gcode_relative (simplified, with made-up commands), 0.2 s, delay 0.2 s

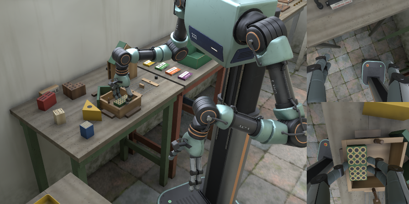R 351 -313 927, 0 -1 -100, 42 -91 1, 42, tips 0 -31 145, 12 29 146, -12 29 146. L 385 313 1030, 25 0 -97, 0 -100 0, 126, tips 0 75 145, 12 -74 147, -12 -74 147. Base. Camera 816 919 1801, -38 -74 -56, -90 44 3

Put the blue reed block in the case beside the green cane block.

T1 G91 G1 X22.4 Y2.9 Z27.0 A0.2 B0.0 C6.3 S53.3
T1 M100 (thumb) 0.0 -5.5 0.9
T1 M100 (index) 0.0 4.6 0.0
T1 M100 (middle) 0.0 4.6 0.0
